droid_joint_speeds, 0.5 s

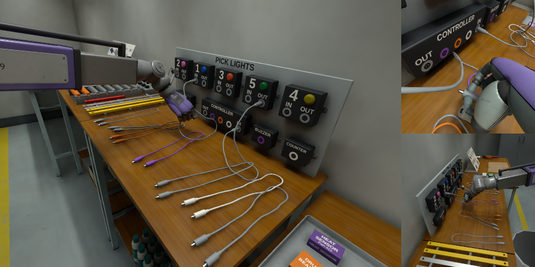R joints -14 81 152 -32 -61 112, 775 100 54, 39 26 -88, 24 -96 -17, 0, tips 17 37 105, 19 57 103, 7 32 69, -8 28 63, -17 31 56. Torso joints 693. Base. Camera 287 -509 390, 61 65 -46, 75 -66 6

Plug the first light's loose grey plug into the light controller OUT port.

[-0.02, 0.01, 0.113, -0.08, -0.23, 0.42, 1.00, -0.002, -0.005, 0.008, -0.002, 0.004, 0.008, 0.000, 0.000, 0.000, 0.000, 0.000, 0.000, 0.000, 0.000, 0.000, 0.000, 0.000, 0.000, 0.000]
